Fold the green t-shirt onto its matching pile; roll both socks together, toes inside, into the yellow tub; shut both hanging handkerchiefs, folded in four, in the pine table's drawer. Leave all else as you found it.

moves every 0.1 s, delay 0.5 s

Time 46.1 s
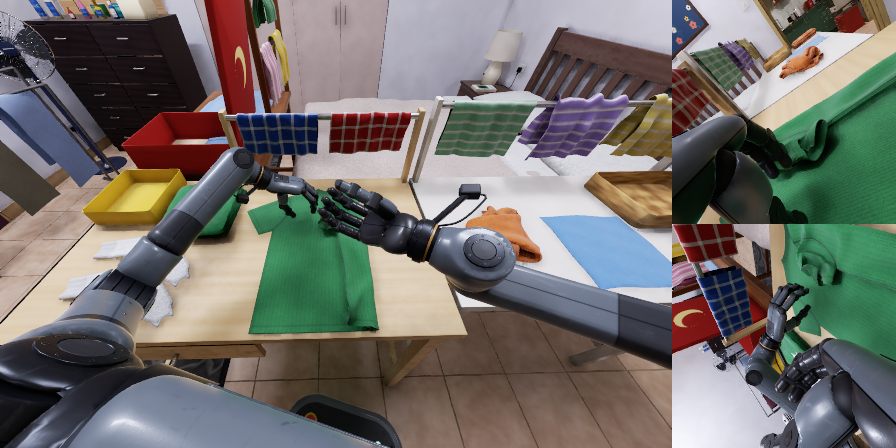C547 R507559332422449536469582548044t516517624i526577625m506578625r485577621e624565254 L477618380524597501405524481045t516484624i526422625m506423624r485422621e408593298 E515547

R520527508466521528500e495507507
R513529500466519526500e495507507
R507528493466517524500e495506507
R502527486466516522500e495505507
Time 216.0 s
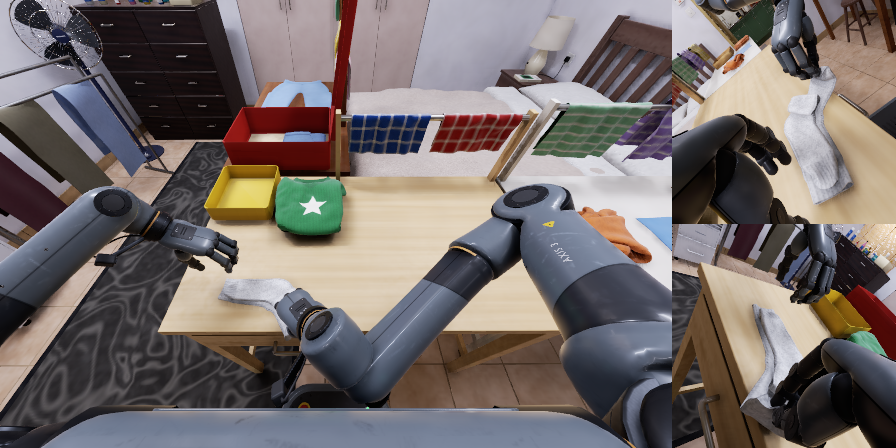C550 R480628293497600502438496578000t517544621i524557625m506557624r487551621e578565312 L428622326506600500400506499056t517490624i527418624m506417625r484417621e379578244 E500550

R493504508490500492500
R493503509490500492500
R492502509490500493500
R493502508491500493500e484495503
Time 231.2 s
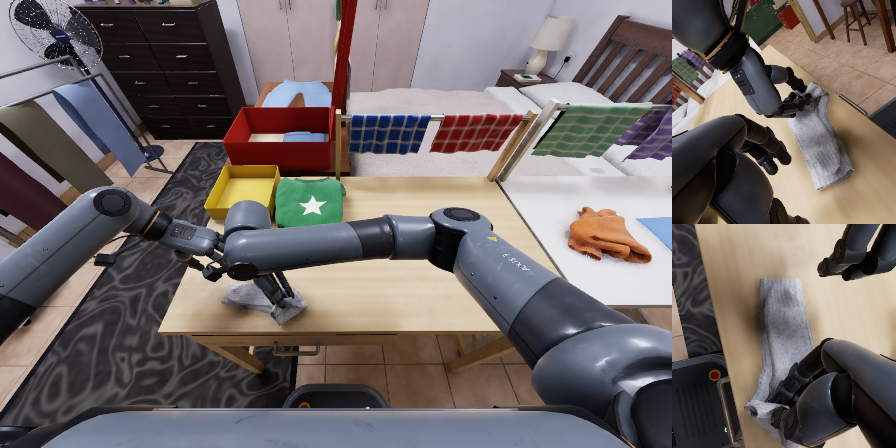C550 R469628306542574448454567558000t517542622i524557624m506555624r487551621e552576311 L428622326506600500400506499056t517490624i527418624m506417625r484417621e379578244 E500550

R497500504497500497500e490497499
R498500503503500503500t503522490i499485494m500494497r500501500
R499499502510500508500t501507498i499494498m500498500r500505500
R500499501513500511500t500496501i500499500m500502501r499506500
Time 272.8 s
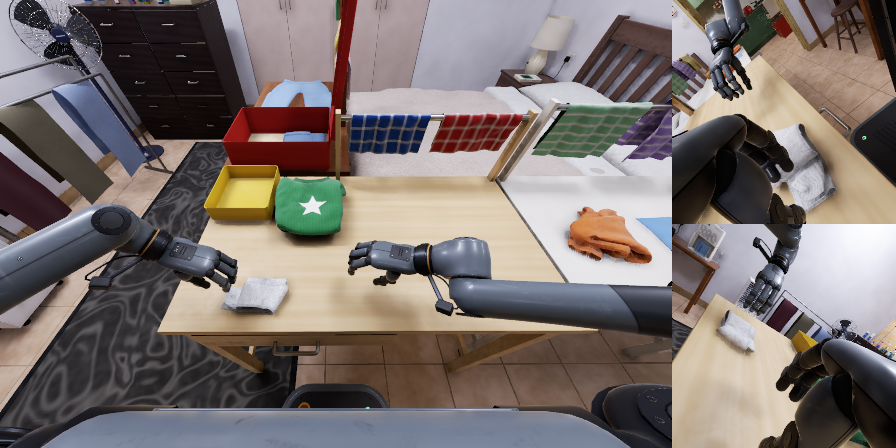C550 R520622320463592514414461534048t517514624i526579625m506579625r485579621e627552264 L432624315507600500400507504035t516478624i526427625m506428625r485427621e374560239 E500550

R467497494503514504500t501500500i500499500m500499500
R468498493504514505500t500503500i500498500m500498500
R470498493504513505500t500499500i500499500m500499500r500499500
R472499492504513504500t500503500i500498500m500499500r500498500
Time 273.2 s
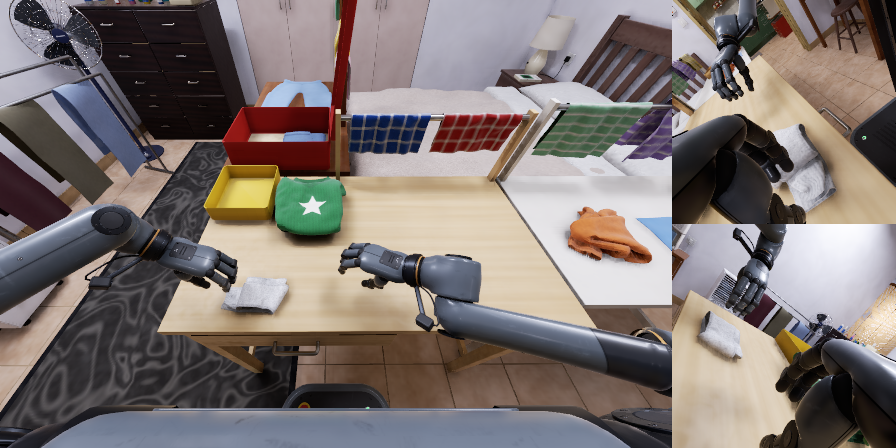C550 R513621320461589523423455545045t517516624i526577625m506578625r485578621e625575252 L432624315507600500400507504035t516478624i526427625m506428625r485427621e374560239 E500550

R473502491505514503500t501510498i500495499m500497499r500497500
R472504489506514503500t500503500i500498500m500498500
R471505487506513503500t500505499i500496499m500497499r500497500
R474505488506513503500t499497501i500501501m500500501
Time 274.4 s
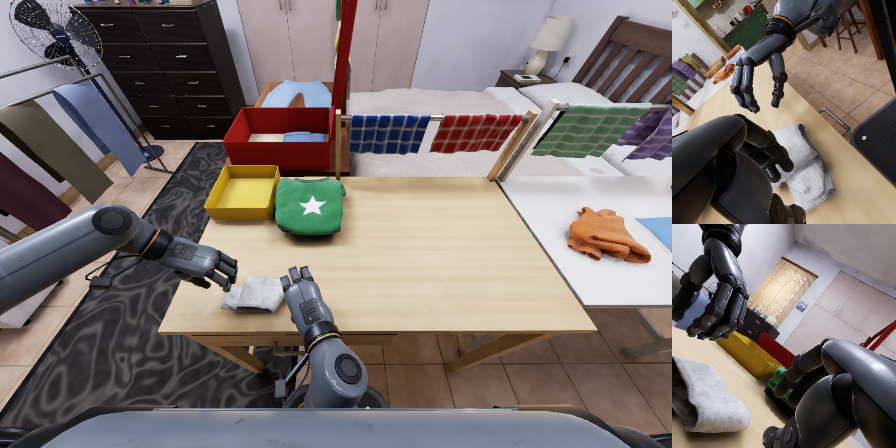C550 R478624310475575561471434570028t517526623i526570624m506571624r485571621e561614203 L432624315507600500400507504035t516478624i526427625m506428625r485427621e374560239 E500550

L500503500499500501500t500502500i500499500m500498500r500498500
L500508500499500503500t500501500i500501500m500499500r500499500
L501512499498500505500t500504500i500497500m500497500r500497500
L501513499498500505500t500501500i500499500m500500499r500501500
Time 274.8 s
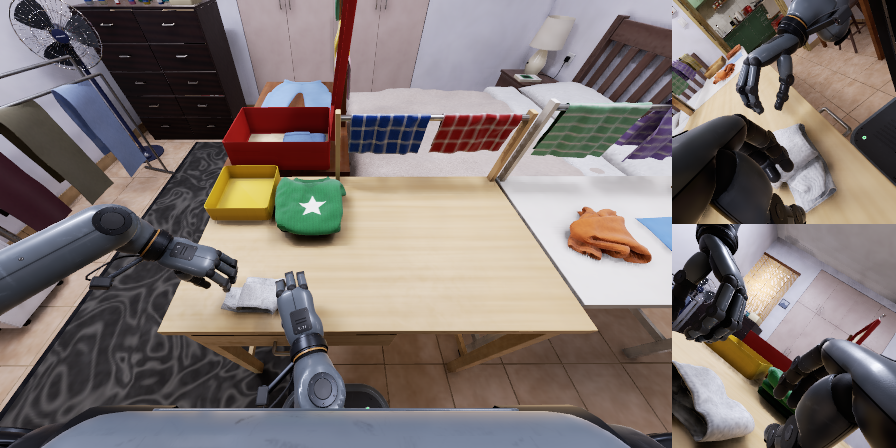C550 R476625309478572566478431569028t517525624i526570625m506570625r485571621e560615204 L432624315507600500400507504035t516478624i526427625m506428625r485427621e374560239 E500550

L501513499498500504500t500504500i500496500m500496500r500497500
L501512499498500504500m500497500
L504507500499503504500
L507502501500505502500i500499500
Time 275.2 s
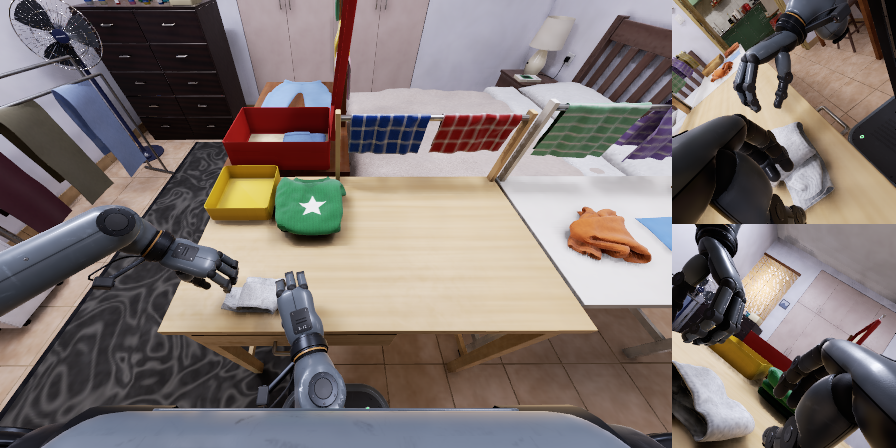C550 R476625309478572566478431569030t517524624i526570625m506570625r485571621e560615204 L432626315505600499400505504036t516479624i526427625m506426625r485426621e374560240 E500550

L509500501500506500500e501504509
L510500501500507500500
L510500501500507500500
L510501501500507500500
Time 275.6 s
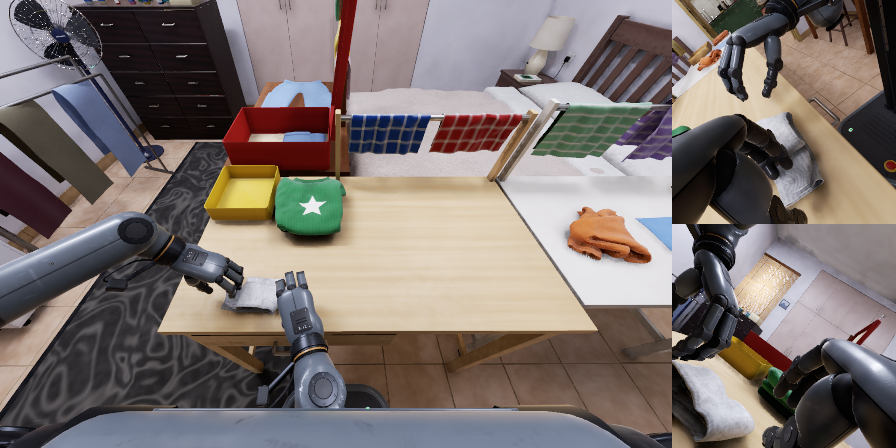C550 R476625309478572566478431569030t517524624i526570625m506570625r485571621e560615204 L432632314498600495400498503043t516483624i526424625m506423625r485424621e374561243 E500550

L510501501500507500500
L509500501500507500500
L509500501500507500500
L510500501500506499500
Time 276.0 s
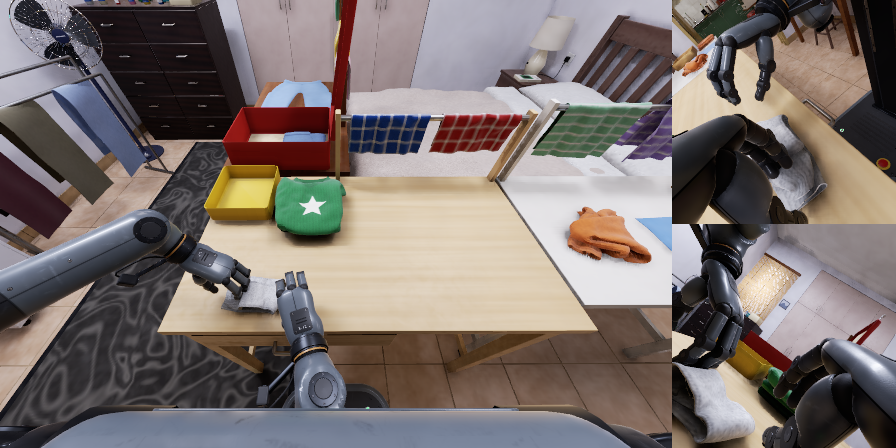C550 R476625309478572566478431569030t517524624i526570625m506570625r485571621e560615204 L435632315496600495401496513045t516484624i526423625m506423625r485423621e375564247 E500550

L510500501500506499500
L509500501500507500500
L506500501500505500500
hold
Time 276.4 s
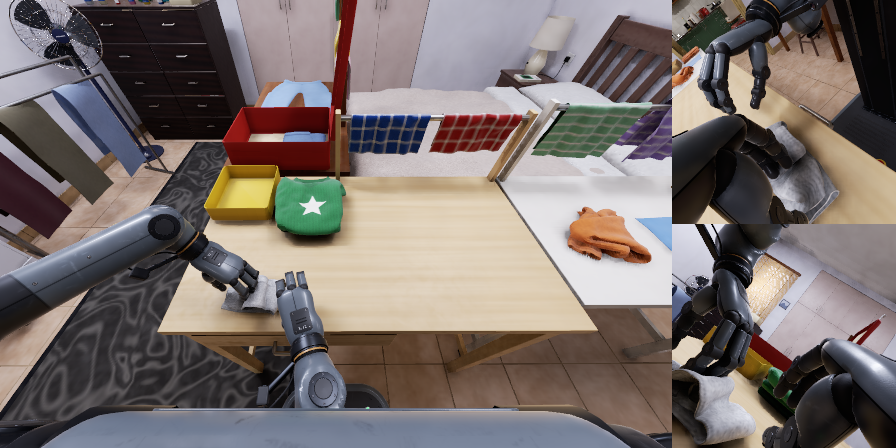C550 R476625309478572566478431569030t517524624i526570625m506570625r485571621e560615204 L440633315495600496403496523045t516484624i526423625m506423625r485423621e376568251 E500550

L501500500
hold
hold
L499495500
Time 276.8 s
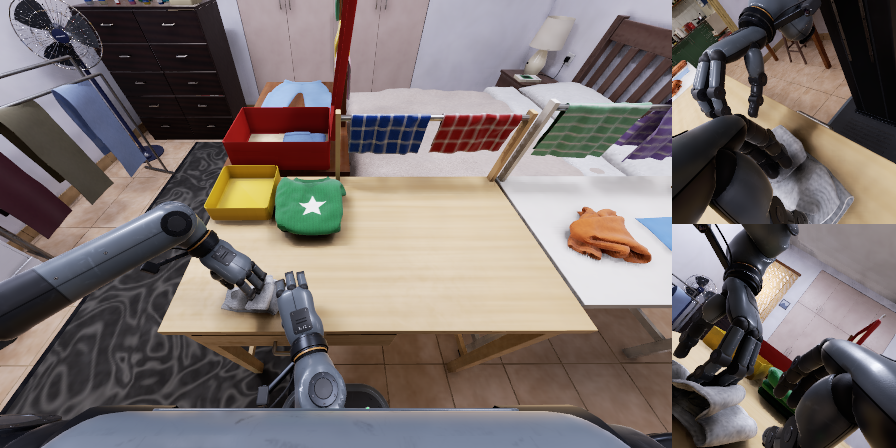C550 R476625309478572566478431569030t517524624i526570625m506570625r485571621e560615204 L444633316495600496406497533045t516484624i526423625m506423625r485423621e378572255 E500550

L498489500
L498487500
L497489499t501500500m500501500
L494494499500496498500
L491499499499491496500t500498500i500501500r500501500
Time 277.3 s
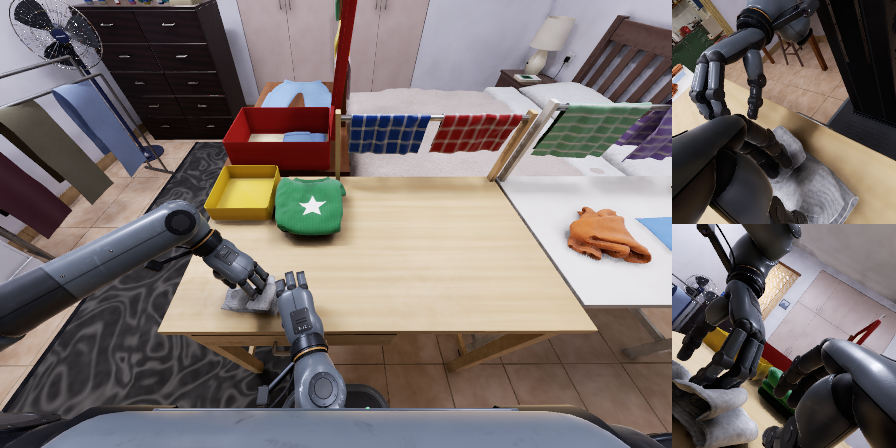C550 R476625309478572566478431569030t517524624i526570625m506570625r485571621e560615204 L445633316495600496406497534045t516484624i526423625m506423625r485423621e378572256 E500550

L487501498499490495500t500499500
L485502497499490495500
L485504496499490495500t500499500i500501500m500501500r500501500
L487504497499490495500m500501500r500501500
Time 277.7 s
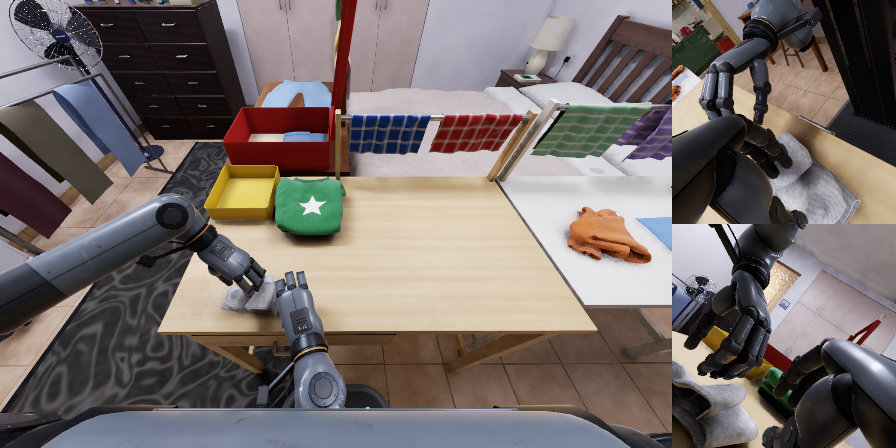C550 R476625309478572566478431569030t517524624i526570625m506570625r485571621e560615204 L444628316495600496406497534045t516484624i526423625m506423625r485423621e377570255 E500550

L489504497499489495500t500495500i500503500m500501500r500501500
L492505498499490495500t500499500i500502500m500501500r500501500e499495488
L496508499t500495500i500503500m500502500
L499510500499499500500t500501500i500501500m500501500r500501500
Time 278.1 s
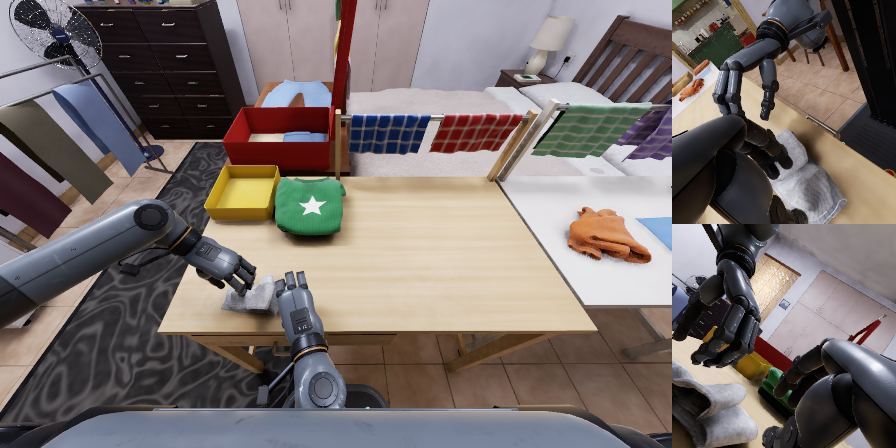C550 R476625309478572566478431569030t517524624i526570625m506570625r485571621e561615204 L439628315503600495402504521043t517483624i526424625m506424625r485424621e376566248 E500550

L501512500t500501500i500499500
L501513500500500501500t500501500i500499500r500501500
L501511500501500502500
L501507500t500498500i500503500m500503500r500503500
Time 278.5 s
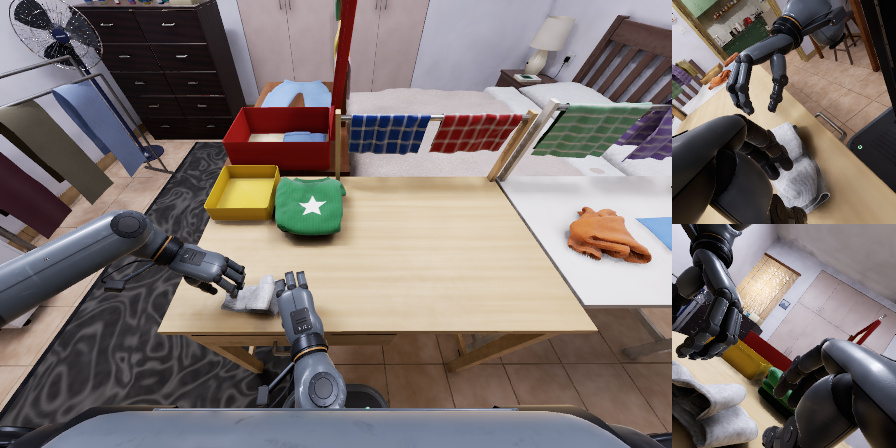C550 R476625309478572566478431569030t517524624i526570625m506570625r485571621e560615204 L434630314512599495401512505038t517480624i526426625m506425625r485425621e375563241 E500550

L501504500500500500500t500496500m500501500r501506500
L502504500500500498500t500488498i500506499m500503499
L503504499t501477494i499511497m500506498r500504500
L504504499499500497500t502474493i499512497m500507499r500503500
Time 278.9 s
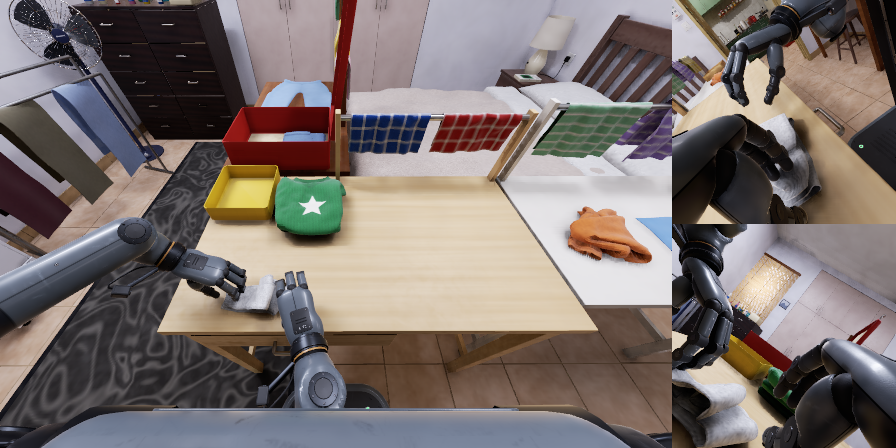C550 R476625309478572565478431569030t517524624i526570625m506570625r485571621e560615204 L434635313511599494401512504038t517480624i526426625m506426624r485426621e375565242 E500550

L503502500t503476491i499513496m500508498r500503500
L502501499500500498500t502482492i499512496m500508498r500504500
L502501499500500498500t501486494i499511497m500508499r500504500
L502501500500500498500i499512496r500504500
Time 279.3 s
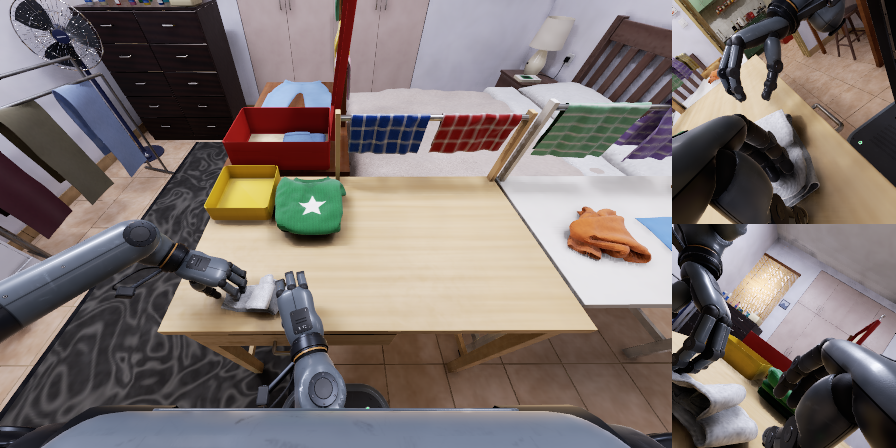C550 R476625309478572566478431569030t517524624i526570625m506570625r485571621e560615205 L434636314510599495401511504033t517479624i526430625m506428624r485431621e375566242 E500550

L502501500500500498500t502486494i499514496m500506499r500504500
L502501499t503485493i499515495m500507498r500504500
L503501500500500499500t503484493i499516495r500504500
L503501500499500498500t503483492i499516494m500507498
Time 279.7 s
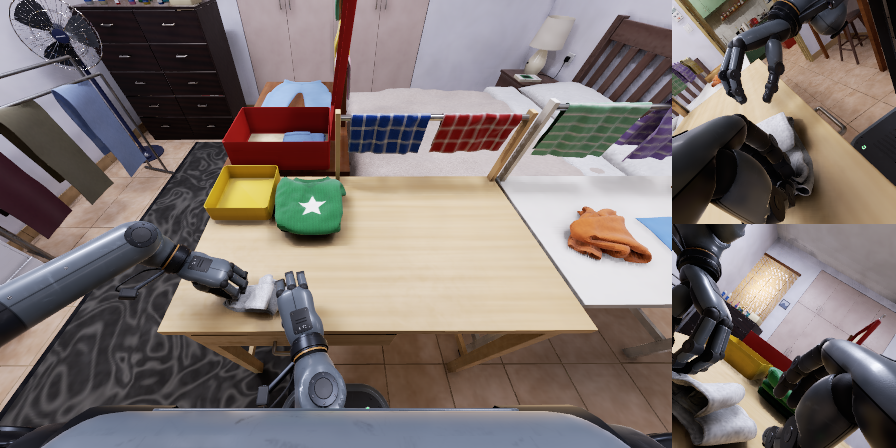C550 R476625309478572566478431569030t517524624i526570625m506570625r485571621e560615204 L436637314514599494401514504000t518454617i525440622m506436622r486435621e376568242 E500550

L503501500499500498500i499517493m500507498r500503500
Lt503482491m500508498
L502501499500500501500r500502500
L502501499500500503500t503481491i499518493
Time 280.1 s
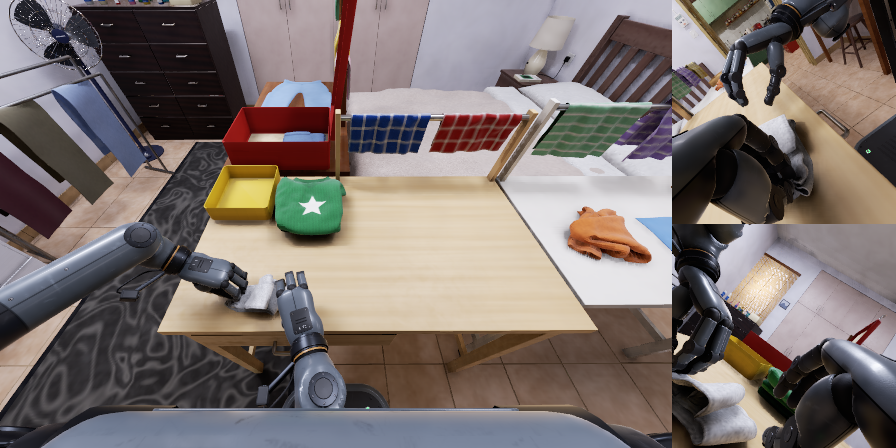C550 R476625309478572566478431569030t517524624i526570625m506570625r485571621e560615204 L437637313516598495401517504000t518453618i525440623m506440622r486440621e376569241 E500550

L501502499500500503500
Lt503481490m500508497r500501500
Lt503480490i498519492
L500501500r500501500
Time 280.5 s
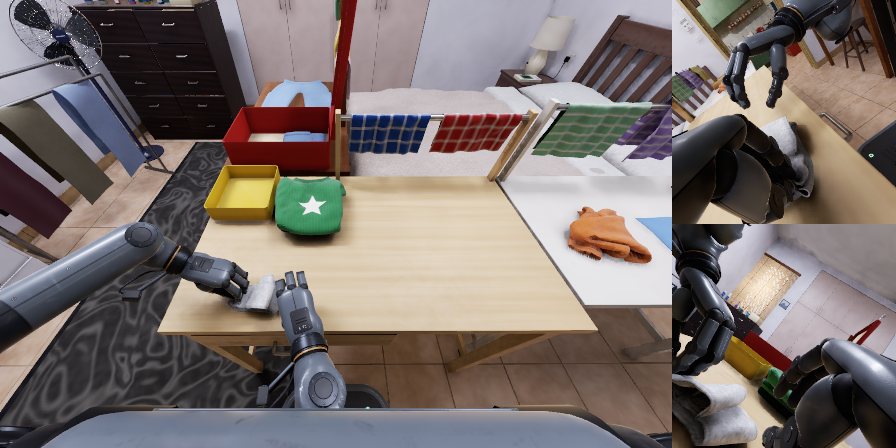C550 R476625309478572566478431569030t517524624i526570625m506570625r485571621e560615204 L438636314519598494402519504000t518453619i525441624m506441623r487443621e376570242 E500550

L500497500501500500500m500509497r500501500
L501493499502500499500i498520492r500501500
L501488499502499498500t503479489r500501500
L501484499502499497500m500509496r500501500
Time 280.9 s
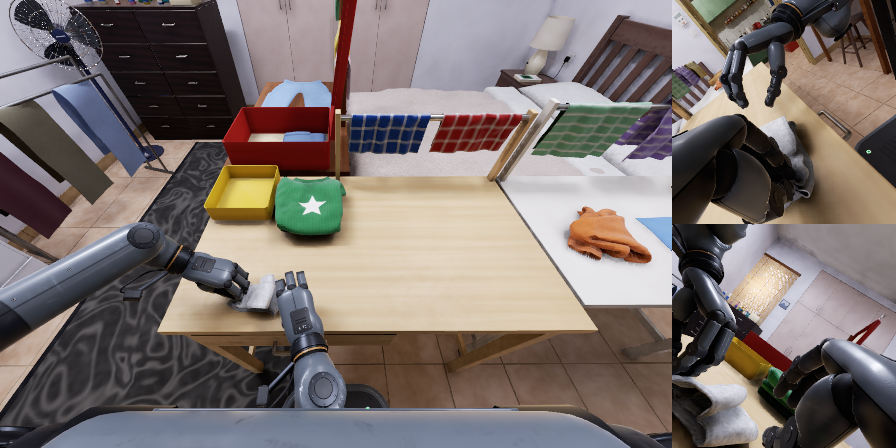C550 R476625309478572566478431569030t517524624i526570625m506570625r485571621e560615204 L438636313516599495401516504000t518453619i525441624m506442623r487445621e376569242 E500550

L501485499502500497500i498520491m500510496r500501500
L501489499501500498500t504478488r500501500e499493498
L501494500501500499500r500501500
hold
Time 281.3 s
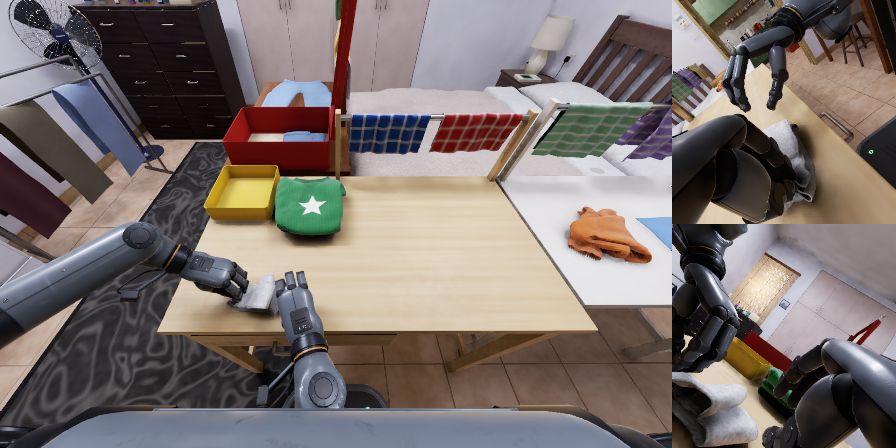C550 R476625309478572565478431569030t517524624i526570625m506570625r485571621e560615204 L439634313517599496402517504000t517453620i525441625m506442624r487446621e376568241 E500550

hold
Li498520491
Lt504477488
hold
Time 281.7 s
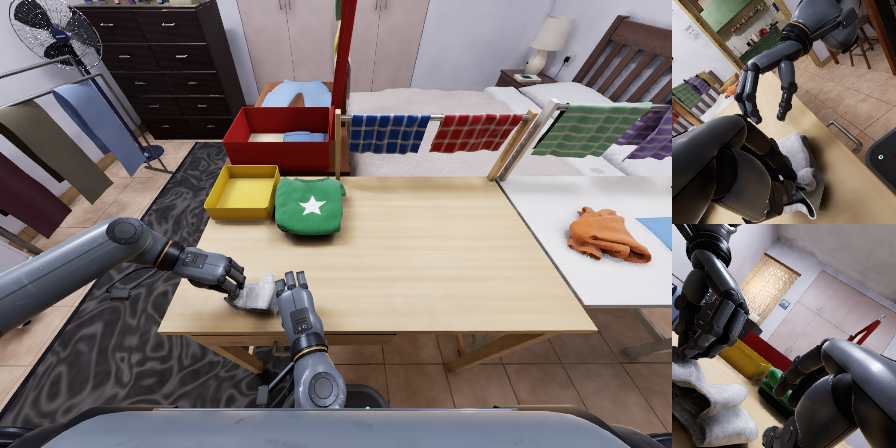C550 R476625309478572566478431569030t517524624i526570625m506570625r485571621e560615204 L439629313520598499402520504000t517453620i525442625m506442624r487447621e375565238 E500550

Lr500501500
Li498521491m500510495
hold
Lm500511495
hold
hold
Lt504476487
hold
hold
Lr500501500
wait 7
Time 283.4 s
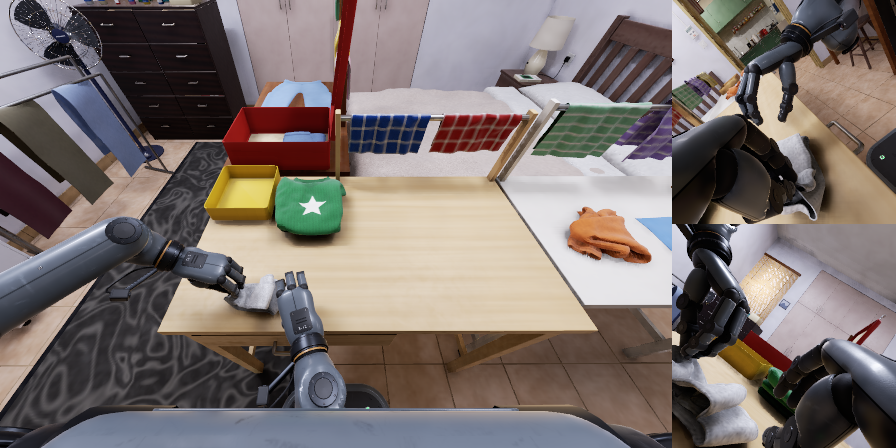C550 R476625309478572566478431569030t517524624i526570625m506570625r485571621e560615204 L439628313520598499402520504000t517453620i524442625m506443625r487450621e375565238 E500550

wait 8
R503500501498498499500t500499500i500501500m500501500r500501500e503500500 L499496501500500498500
R506499502497495498500t500498500i500502500m500502500r500502500e506499499 L499492501500500496500
R511498502497493498500t500498500i500502500e508497497 L500486501499500495500
R516498502496494498500t500498500m500502500e511497496 L500481502500500495500
R520497503496494498500t500498500i500502500m500502500r500502500e516498500 L500476502500500496500
R523496504497494498500t500498500 L500473503499500496500
R525496505497494498500t500497500i500502500m500502500r500502500 L500471504499500495500
R526497505496494498500 L500470504500500495500
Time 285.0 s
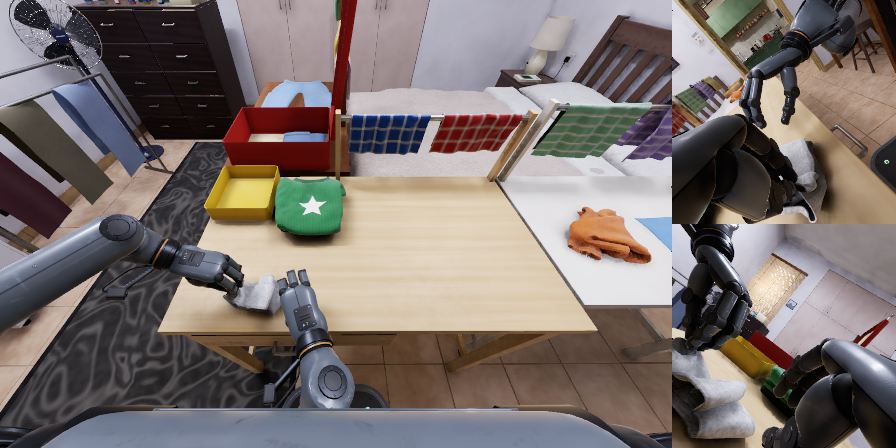C550 R478625310476575562473433570032t517522624i526571625m506572625r485572621e562615204 L439626313524597499403524504000t517453620i524442625m506443625r487450621e375565238 E500550

R527496505496494498500t500497500i500502500m500502500r500502500 L501470504500500495500
R527496505496494498500i500502500 L501472504500500495500e499496502
R525496505496494498500t500498500i500503500m500503500r500502500 L501473505499500495500e499497504
R524497505496494498500m500502500 L501472505499500495500e500500505
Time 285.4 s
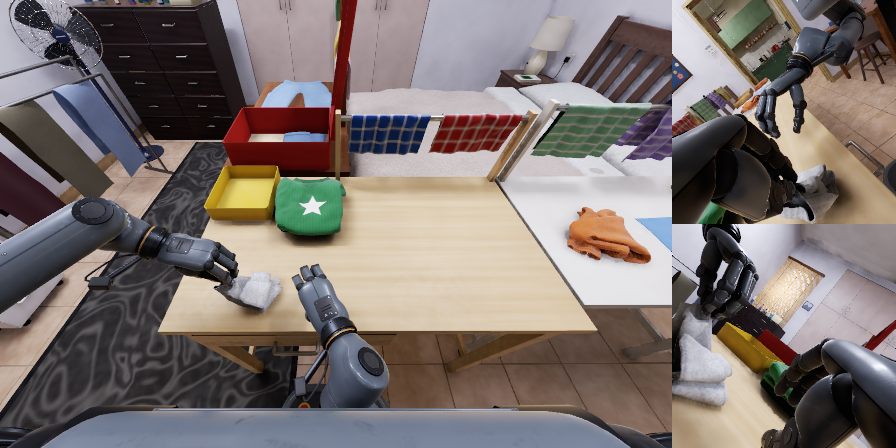C550 R487623311473578556465438570037t517520624i526574625m506574625r485574621e569614205 L440615315531595499405531504000t517453620i524442625m506443625r487450621e375564237 E500550

R521497504497494498500t500498500i500502500m500503500r500503500 L502471506500500495500e500500506
R516497503497494498500t500498500e536481525 L503470507500500495500e499498508
R510497501496493498500t500497500i500502500m500502500r500503500e545472545 L504467508500500495500e500503510
R509499503496495498500i500502500e548460557 L505466508499500495500e502512512
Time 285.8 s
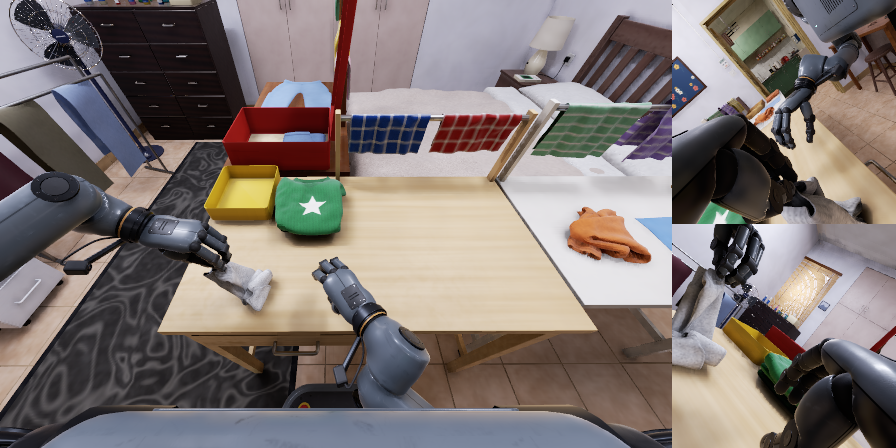C550 R497622313470582550457442570041t517518624i526575625m506576625r485576621e586612213 L440603316537593499407537504000t517453620i524442625m506443625r487450621e375563237 E500550

R507500504498498498500e530470539 L505467509499500495500e503515515
R503500502e510488513 L505467509500500494500e504515517
L505468508500500494500e503510516
L504469507500500495500e504509518
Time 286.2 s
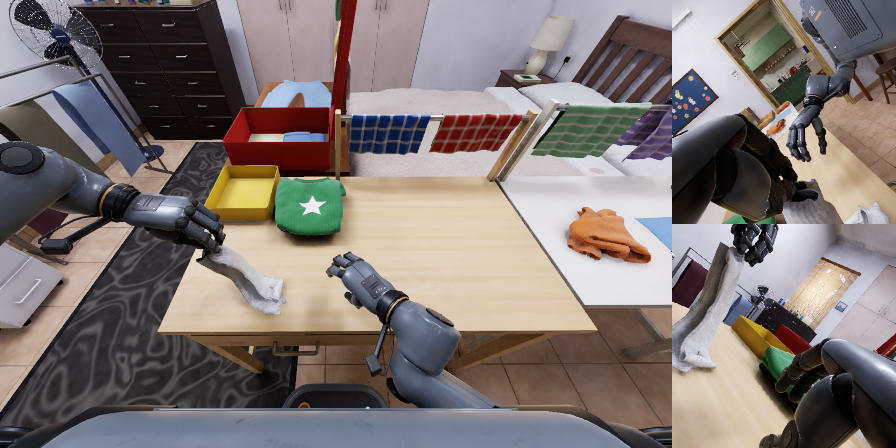C550 R506620314468585541448448567046t517515624i526578625m506579625r485579621e603605223 L441588319545589499411545503000t517453620i524442625m506443625r487450621e375563240 E500550

L505472508500500495500e505512517
L505475508500500494500e505509516
L504480506500500494500e505509514
L502483505500500495500e507513514
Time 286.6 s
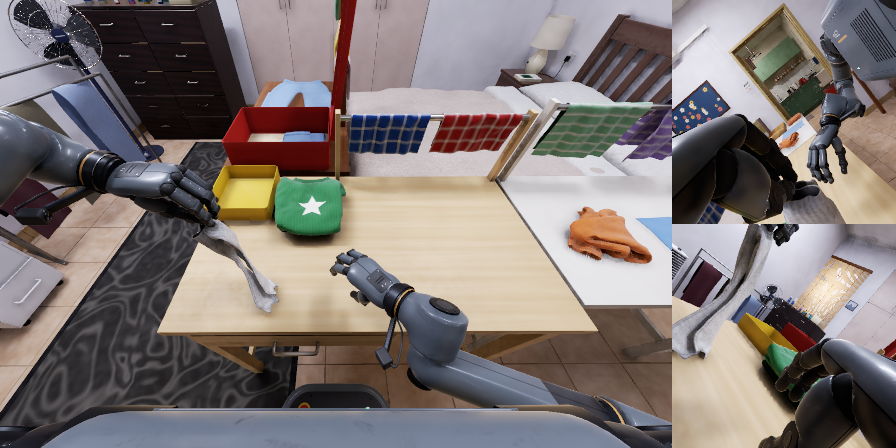C550 R508620314468587538444450567049t517514624i527580625m506580625r484580621e616594238 L444573323552586498414552503000t517453620i524442625m506443625r487450621e376568245 E500550

L501488503500500495500e506512509
L501493502500500495500
L501497501
L500499500500500499500
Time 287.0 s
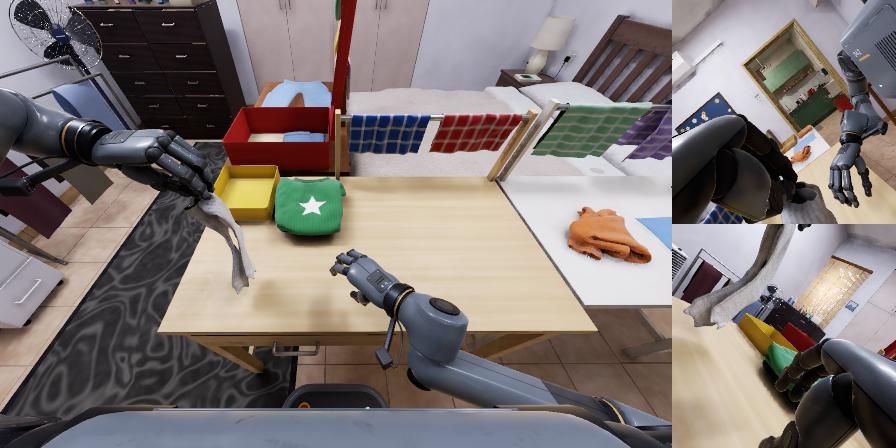C550 R508620314468587538444450567049t517514624i527580625m506580625r484580621e616594238 L446561326558581498419558503000t517453620i524442625m506443625r487450621e378572253 E500550

L500500500
hold
hold
hold
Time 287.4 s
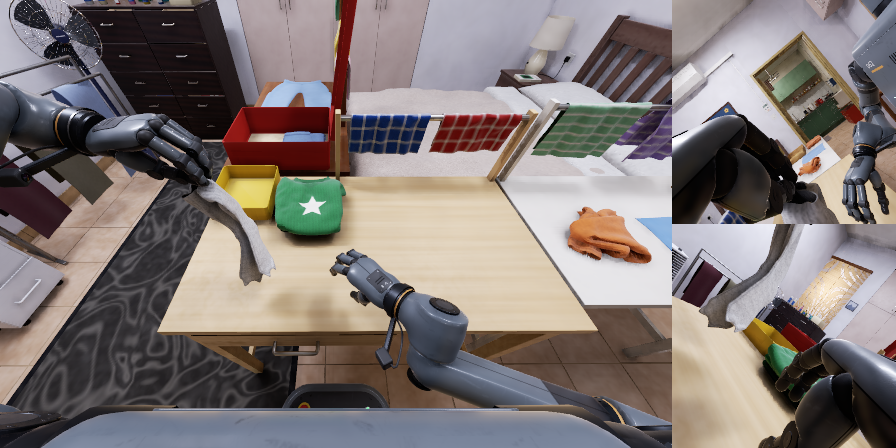C550 R508620314468587538444450567049t517514624i527580625m506580625r484580621e616594238 L447556327564577498423564503000t517453620i524442625m506443625r487450621e380576257 E500550

hold
hold
hold
hold
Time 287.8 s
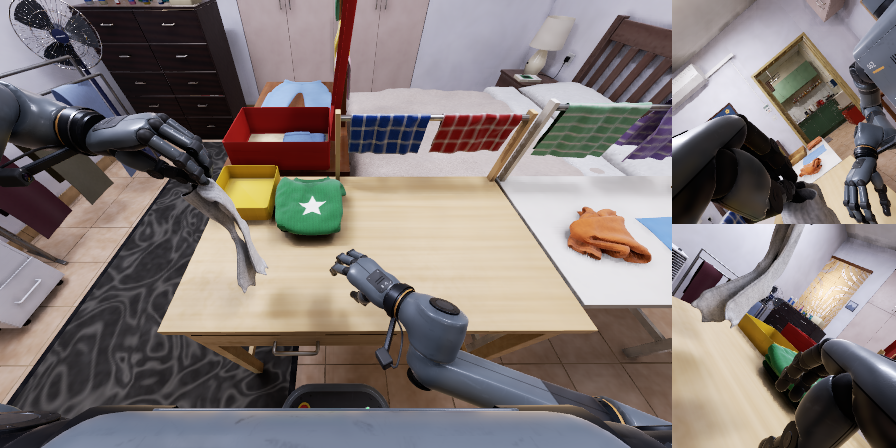C550 R508620315468587538444450567049t517514624i527580625m506580625r484580621e616594238 L447556327564577498423564503000t517453620i524442625m506443625r487450621e380576257 E500550

hold
hold
hold
hold
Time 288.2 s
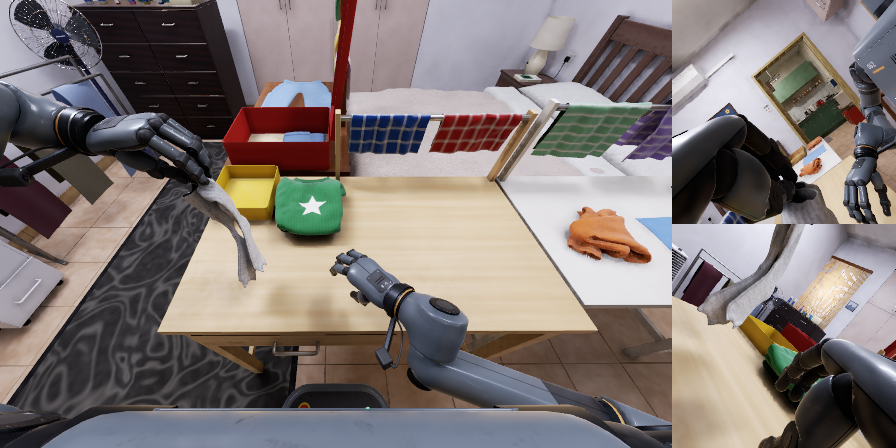C550 R508620315468587538444450567049t517514624i527580625m506580625r484580621e616594238 L447556327564577498423564503000t517453620i524442625m506443625r487450621e380576257 E500550

hold
hold
hold
hold
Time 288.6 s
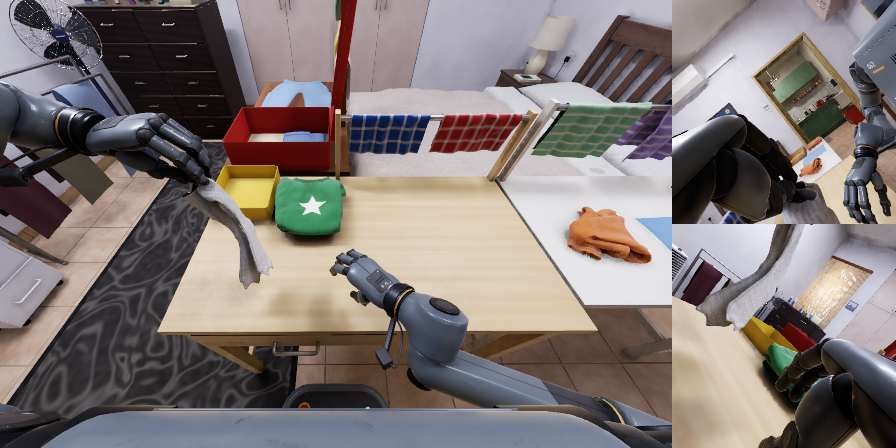C550 R508620315468587538444450567049t517514624i527580625m506580625r484580621e616594238 L447556327564577498423564503000t517453620i524442625m506443625r487450621e380576257 E500550

hold
hold
hold
hold
